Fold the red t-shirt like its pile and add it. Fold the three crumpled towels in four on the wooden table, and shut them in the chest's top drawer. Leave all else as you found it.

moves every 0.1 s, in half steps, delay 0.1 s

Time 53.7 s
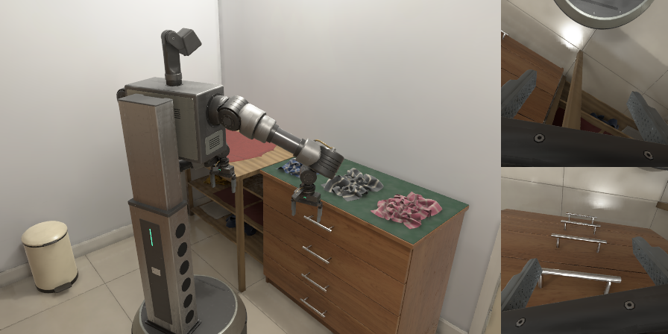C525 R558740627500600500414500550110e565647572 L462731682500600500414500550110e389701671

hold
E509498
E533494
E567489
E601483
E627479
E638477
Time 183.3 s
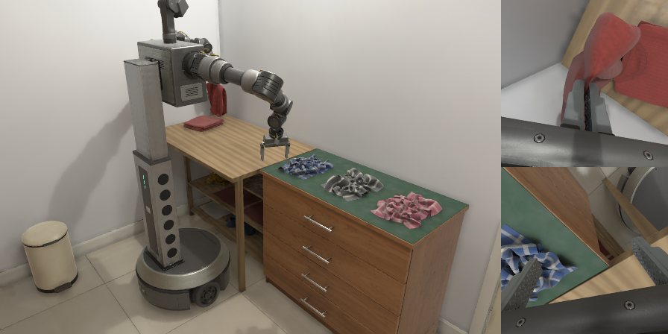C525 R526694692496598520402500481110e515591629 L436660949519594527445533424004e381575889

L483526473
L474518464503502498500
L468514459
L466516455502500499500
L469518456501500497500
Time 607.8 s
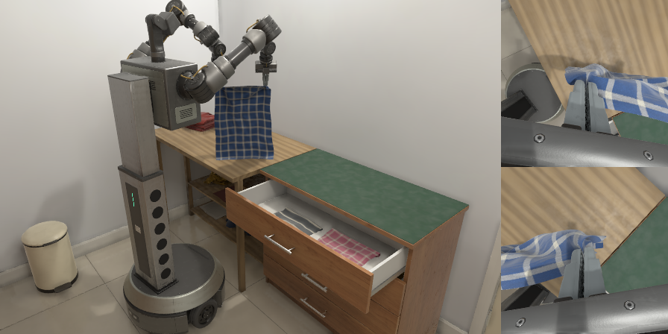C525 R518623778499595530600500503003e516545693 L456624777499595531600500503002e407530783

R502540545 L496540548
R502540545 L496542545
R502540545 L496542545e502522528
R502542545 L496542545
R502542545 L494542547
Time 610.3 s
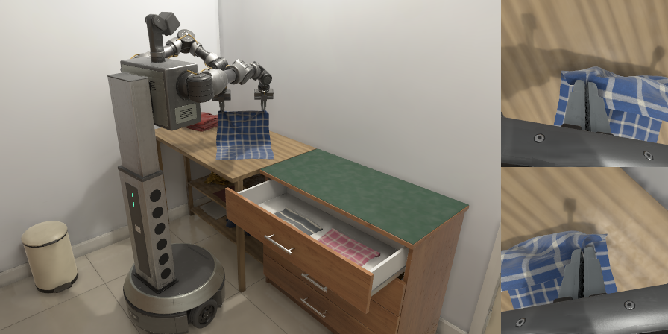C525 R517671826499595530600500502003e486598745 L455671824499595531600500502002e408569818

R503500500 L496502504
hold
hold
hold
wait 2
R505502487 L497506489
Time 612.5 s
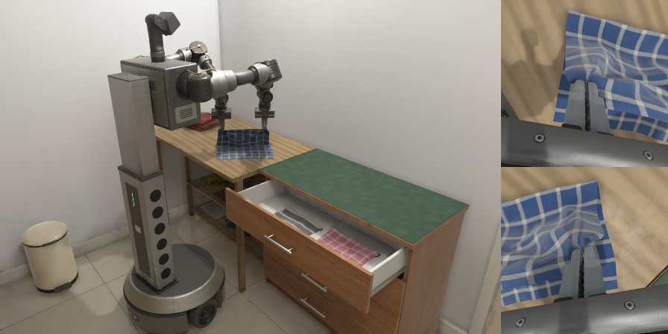C525 R517690793500595531600500502003e521594717 L456690792499595531600500501002e426584805

R503538459500502500500 L498540460
R504540460 L500540462
R502542462 L498540463
R504542463 L500542465
R502544465e509516486 L499544467501502501500e510560485
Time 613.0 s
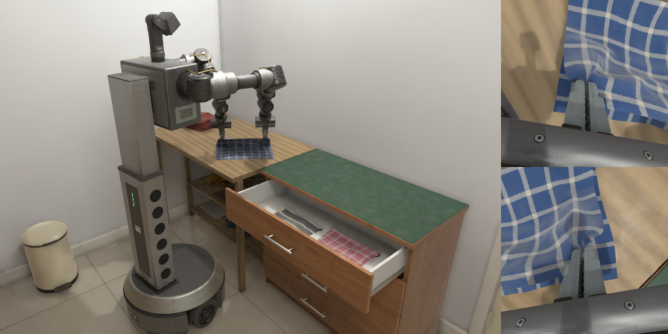C525 R518700782500595531600500501003e526600710 L456701781499595531600500501002e432592798

R504544466e510524479 L499546467
R502546468 L498548469
R502546468 L501546472
R502548468 L502548470
R502548473501502499500 L502548473e503550480
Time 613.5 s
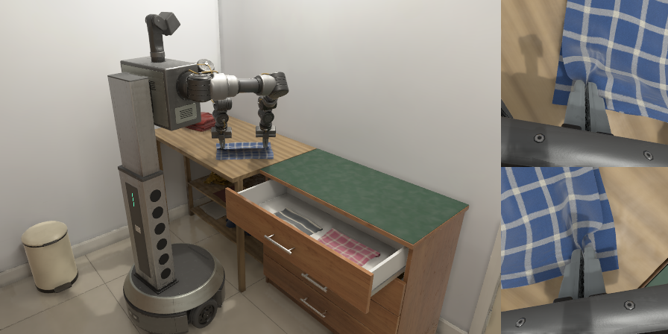C525 R518712773500595531600500501003e528607705 L457712773499595531600501501002e435605792

R501540480 L501540480500502500500e496548493
R500526486e502526487 L499528490e496540496
R499514493 L499514496e494522503
Le497508503
hold
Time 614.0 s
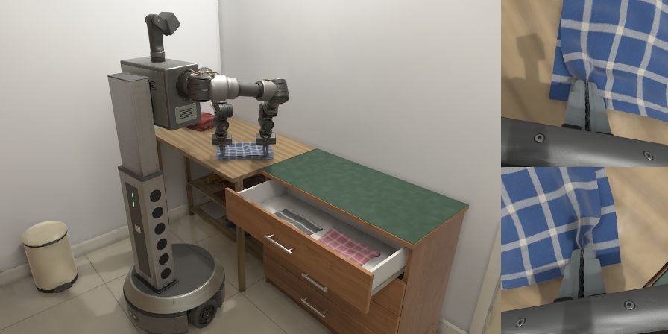C525 R518720769500595531600500500003e529614701 L457720769500595531600500500002e435616789

L499500501
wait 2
R500502500 L500502497
R499506499 L502506496
R496510496 L504508496499498499500
R495512494499498501500 L506510495
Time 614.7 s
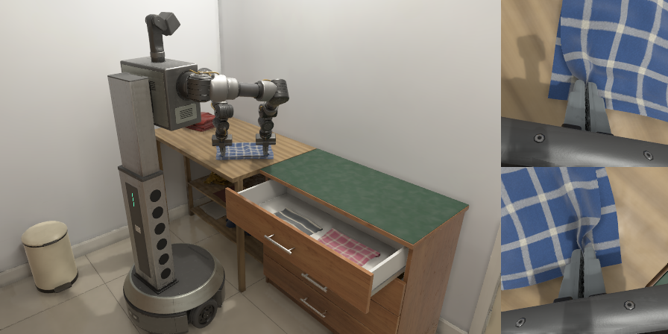C525 R518720769501595531600500500003e529614701 L457721769499595531600501500002e435617788

R493512496 L507510496
R492510497 L509510495
R490510498 L510510496500498500500
R487510498 L510508496
R490508498 L509506497
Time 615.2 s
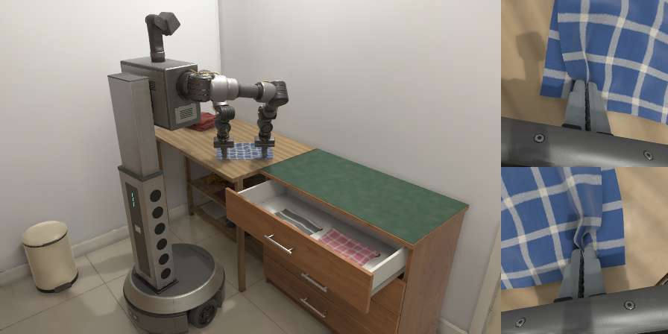C525 R516723768500595531600500501003e529616701 L460724768499595531600500501002e435619786

R492504500 L506504500e497510500
hold
L501502501
R500500500
L500500500
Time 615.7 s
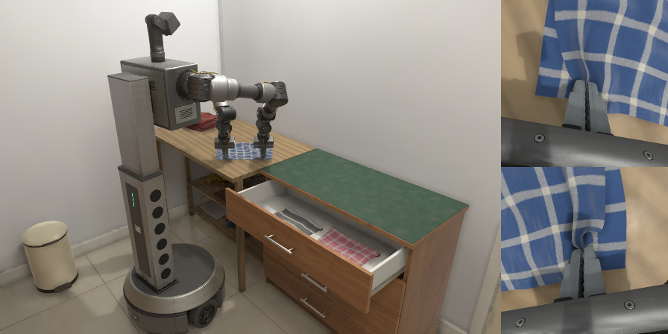C525 R515724768500595531600500501003e528617702 L461724768500595531600500501002e435621786

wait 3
R500502500 L500502500
hold
R500502500
R500502500 L500502500
hold
hold
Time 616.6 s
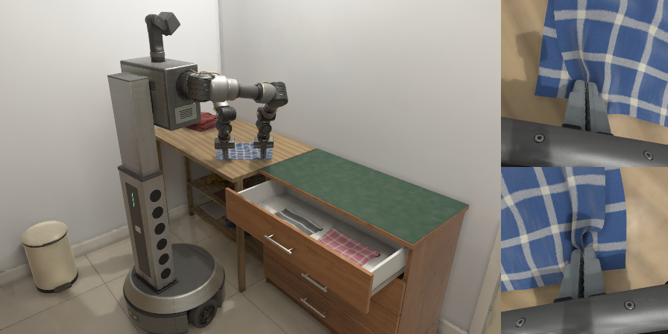C525 R515724768500595531600500501003e528617702 L461725768500595531600500501002e435621786

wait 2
R503502500500500500511 L497502500499500501512
R508502500 L492502500
R511502500500500500517 L487500501500500500517
R514500500 L486500500
R513500499500500500505 L486502500500500500505
R514500500 L487502501
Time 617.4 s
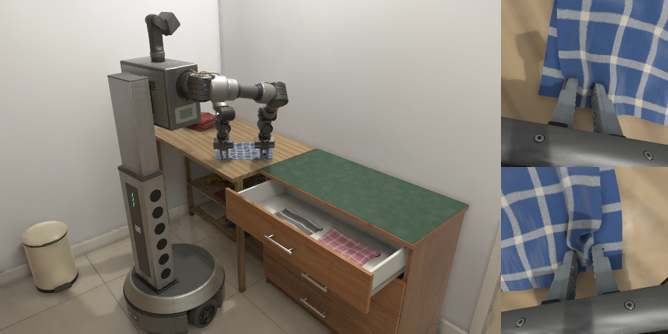C525 R517725768500595531600500501020e528617701 L459725768499595531600500501019e435621787

R513502502499500499505 L487500501500500500505
R513502502 L486500500
R511500500500500500505 L484500501500500500505
R514502500 L484502501
R511502500 L490502501
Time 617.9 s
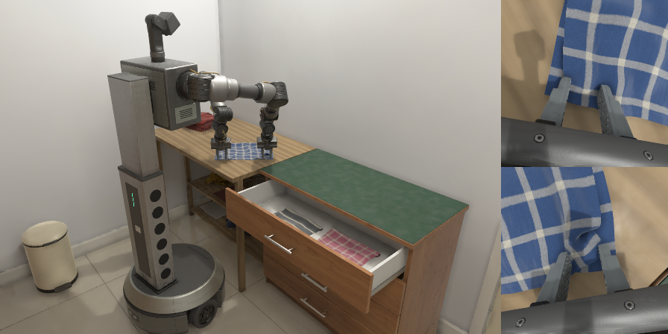C525 R520725768500595531600500501035e529617701 L455725768500595531600500501034e434621788

R506500500500500500497
hold
R500502500500500500490
hold
R500500500499500499509
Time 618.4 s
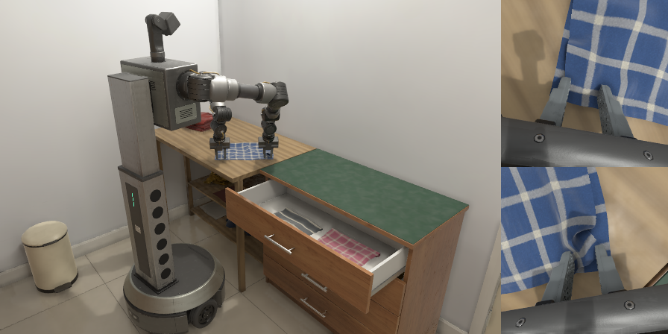C525 R521725768499595531600500501025e529617701 L454725768500595531600500501034e434621789

hold
hold
hold
hold
R500478500501498501500 L500478500
R499458499501502501500 L500458500
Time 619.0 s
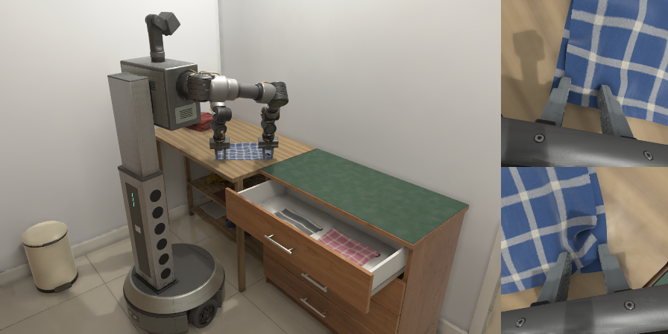C525 R521725768500595530600500500034e529617701 L454725768500595531600500501034e434621789

R497454500500514503500 L500454503
R493466498498526507500 L497466506497502500500
R487476498495534510500 L498474513494500500500
R483482500494540511500 L499480520494500500500
R476484501494540511500 L499484525494500500500
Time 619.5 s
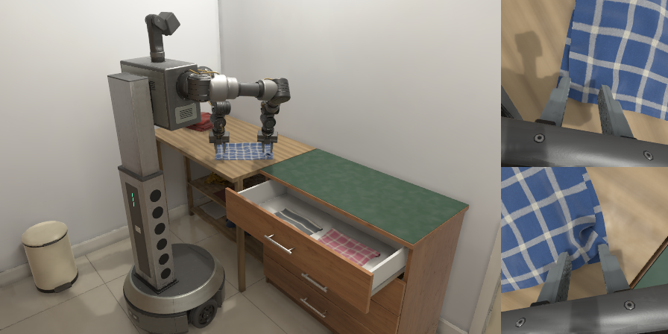C525 R520716768500595530599504485034e531612699 L454716769500596529600500501034e433614793

R470484501495540510500 L498486532494500500500
R466486499495538510500 L498486535494498500500
R463488499495538510500 L499488537496498501500
R462492500494540511500 L498490538496498501500
R462494500494540511500 L499492540494500500500
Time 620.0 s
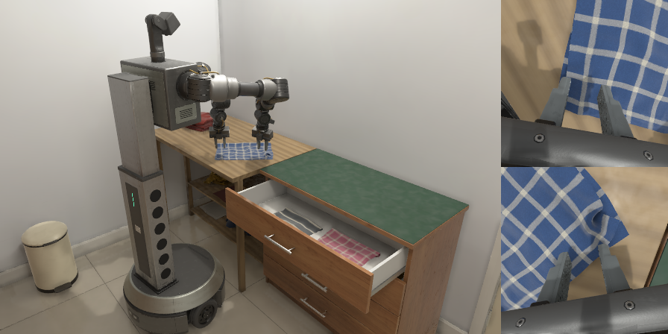C525 R513712768501597525587512452034e530612701 L453712777500597524600500502034e428610802

R462494500494540511500e488502522 L499494540494500500500
R460494502495538510500 L498496538494500500500
R465496500495538510500 L496498534494500500500
R466500499495540510500 L498498530
R469500499496540507500 L501498527496498498500
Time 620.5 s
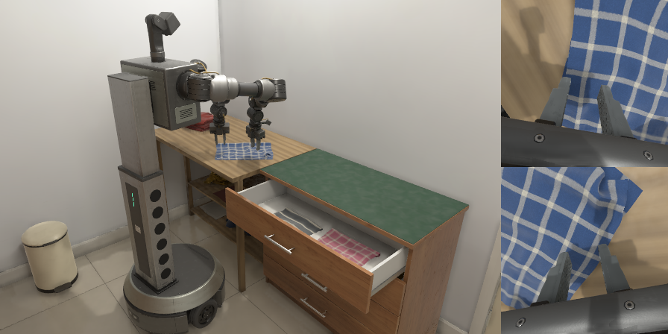C525 R503711768500598521563516424034e527614705 L453711787499598520600500502034e421608811

R470500498496540507500 L499500525496498498500
R470498501496540507500 L498500527494500500500
R469500502494540505500 L498500524
R470500501496540504500 L498500524496500501500e485492514
R470500498496540504500 L498500524494500500500e484494515
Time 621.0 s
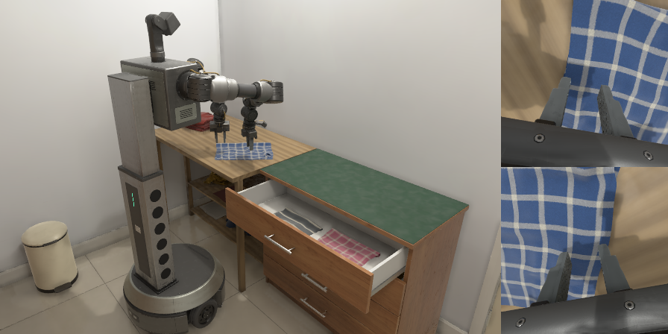C525 R495710768500599517531516406034e524617709 L453710794500599516600500502034e416607816

R469500499497540506500 L499500525e481496518
R469502499496540507500 L498502524496500498500e483500516
R469500499494540505500 L499500523494500500500e485496514
R469498499494540505500 L499498523
R469500499496540504500 L499498523497500500500
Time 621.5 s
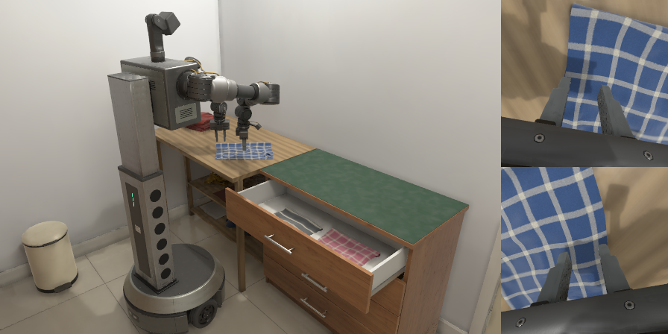C525 R487710768501599512495512401034e520620714 L452711800500599512600500502034e412606820

R469500499497540506500e484494524 L498498521496500498500
R469500499497540506500e484486526 L498500521494500500500
R467498501494540505503e484490524 L498500521494500500500
R466498499494540505500e481488526 L499500520
R469500499497540503505e481492524 L499500520497500500504
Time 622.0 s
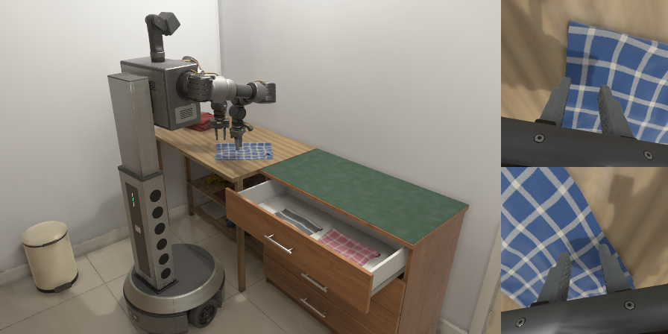C525 R479710768500600508460508409034e516620719 L452711805500600508600500502034e409606823

R469500499499542501500e482498519 L499500520497500500500
R468500498497542503504e481498521 L499500520497500500506
R469500499497542503500e480494522 L498500518497500500500
R469500502497540503503e478484526 L498498518497500500500
R467500501497540503500 L498500518497500500500
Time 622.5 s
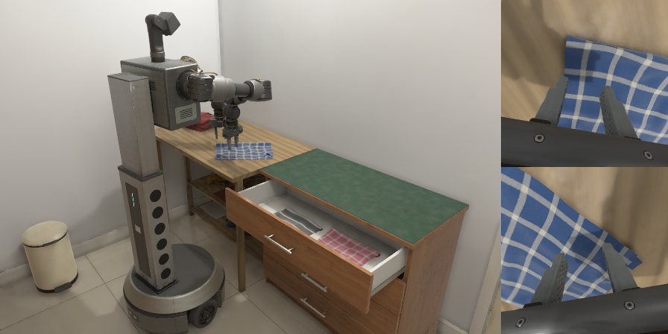C525 R471710767500600506430504429043e511618725 L452711810500600505600500502040e406605825

R466498499497540500504 L500500517497500500504
R468498498497542500500e477494522 L500500517
R469500499499542501503e475490523 L500498517497500500503
R469500499497542503500e477498519 L500500517
R466500499497540503503e478500518 L498500516497500500500
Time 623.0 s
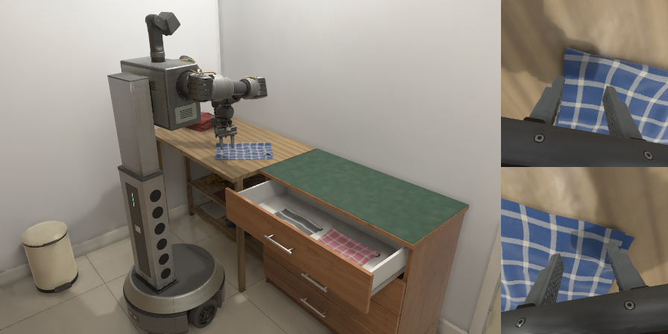C525 R463710768501600503409502459053e505616731 L452710815500600502600500502047e404605827

R466500499497540503500e480498516 L498500516497500500500
R469500499499538501500e478494518 L498498516497500500503
R475500499499532501500 L500500511
R482498498499522501500 L500500508
R490498498499512501500 L500500503
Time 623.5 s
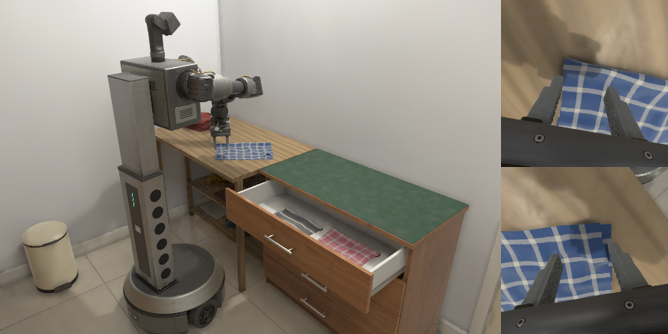C525 R455710767500600501400500492056e500616735 L451710819500600500600500502050e402605828

R497500500500504500503
hold
hold
hold
hold
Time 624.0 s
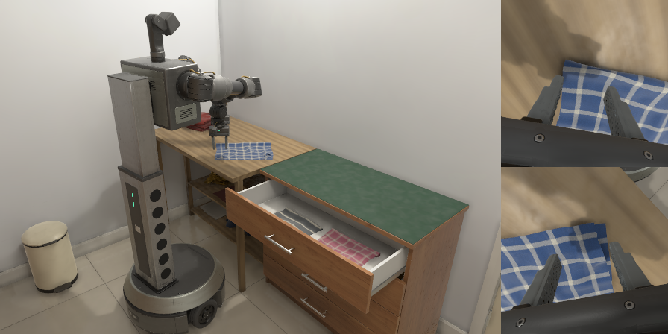C525 R453710767500600501400500498059e499617735 L451710819500600500600500502050e402605828

R506506500 L504508499
R511516500 L507516496500498500503
R516526499499500499497 L510524496
R516530499 L511528497499500499503
R513532502 L509534497499500499500
R510534502499500501500 L506534497
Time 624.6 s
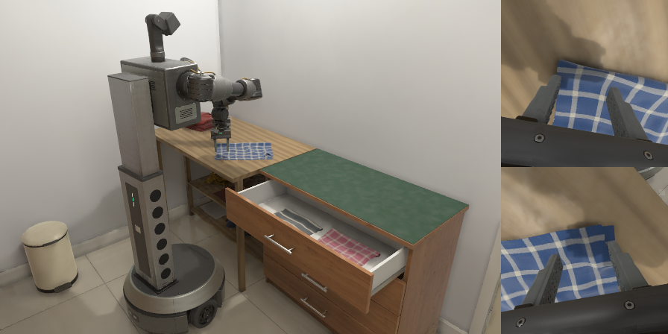C525 R456715767500600500400500497056e499619734 L453715819500600500600500503056e404609826

R508534500 L504534499
R506534497500500500500 L504532499
R504526499 L503526500
R500520500 L500520500
L500510500
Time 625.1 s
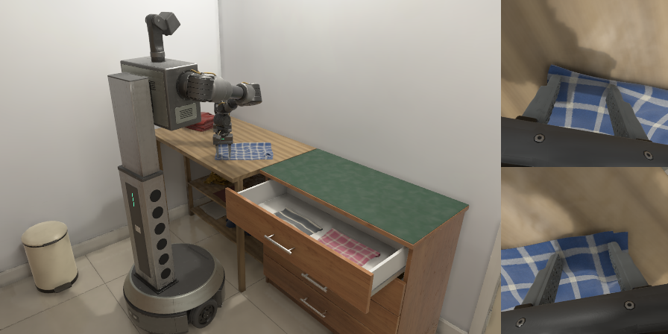C525 R458723767500600499400500497056e499625733 L454723818500600499600500503056e406615824

hold
R500500500
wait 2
R500502500 L500502500
R500504500 L500504500
R500506500 L500506500
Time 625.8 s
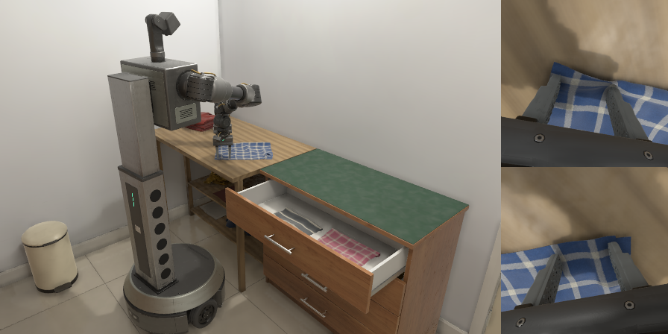C525 R458725767500600500400500497056e498626733 L455725819500600500600500503056e406617823

R500506500
R500506500 L499504499
hold
L500504500
L500506500
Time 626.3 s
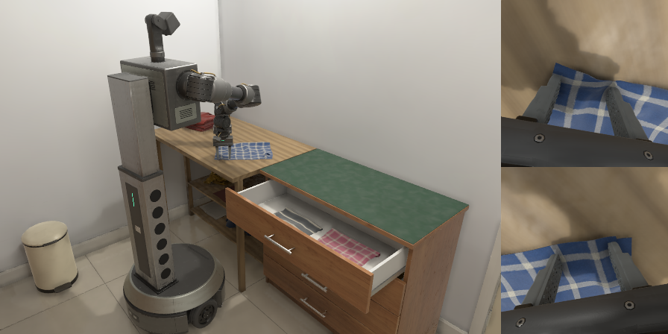C525 R458725767500600500400500497056e498627733 L454725818500600500600500503056e406617823

hold
hold
hold
hold
hold
L500506500
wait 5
R501506499499500501495 L501506501500500500495
R503506500 L503506500
R506506500500500500490 L506506500500500500490
R508506500 L507506502
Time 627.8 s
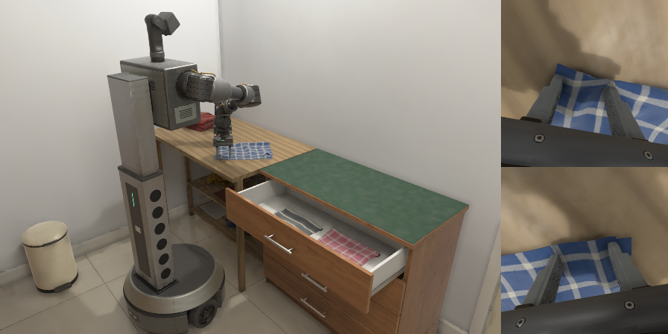C525 R458725768500600499400500497049e498627733 L455726818500600500600500503046e407617822

R507506499500500500495 L507506502500500500495
R510506499 L508506500
R510506499499500501494 L508506500499500499495
R510506499 L508506500
R507506499500500500500 L507506502500500500497
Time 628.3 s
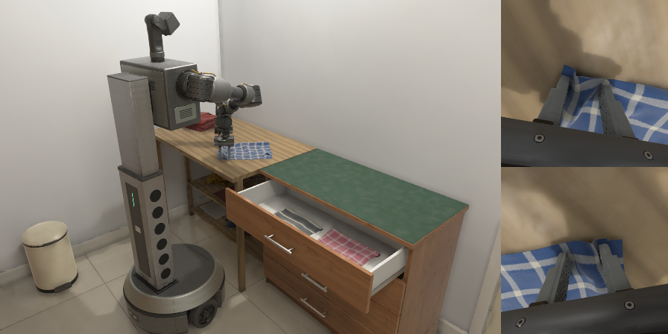C525 R460725768499600500400499497036e499627732 L456726818500600500600500503037e408618821

hold
hold
R504508499
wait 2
R504506499500500500495 L504506502499500499496
R507506499 L507506502
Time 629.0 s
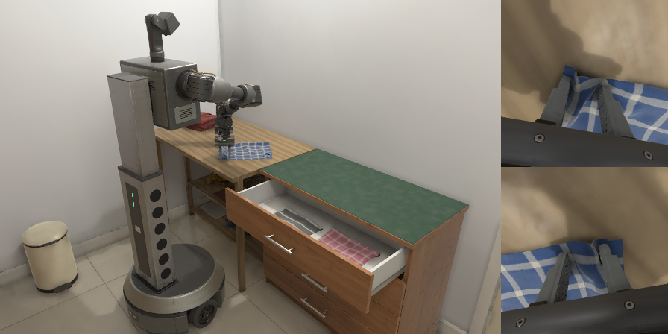C525 R460725768500600500400500497036e500626732 L457726818499600500600501503034e409618821

R510506499500500500490 L508506500500500500490
R511508500 L508506500
R508506500497500500493 L508506500500500500495
R510506499 L508506500
R508506500500500500495 L508506500500500500494
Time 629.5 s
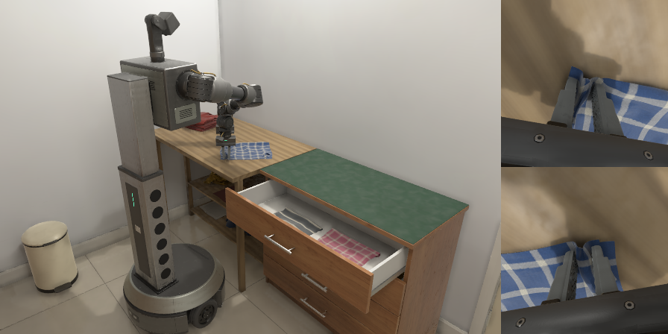C525 R462725768500600499400500497019e500626731 L458726818499600500600501502020e410618820

R510506499 L507506502
R510508499500500500493 L507506502500500500493
R510506499500500500493 L510506502500500500493
R510506499 L508506503500500500495
R508508500 L507508502500500500495
